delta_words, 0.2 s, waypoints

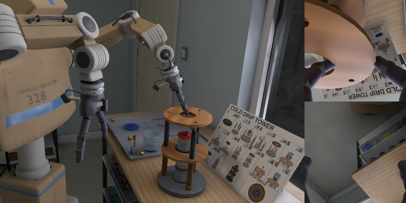R -144 368 692, 0 100 0, 28 0 96, 126, tips 0 -74 146, 0 74 147. L 149 386 1051, 42 91 -1, 1 0 100, 53, tips 0 34 145, 0 -35 146. Base. Camera 687, 2 33 95, 100 -5 0

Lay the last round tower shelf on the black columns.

R right 0i500500500 L right 1 down 5 tipaway 0 close 15t500471491i500542484 B500500500
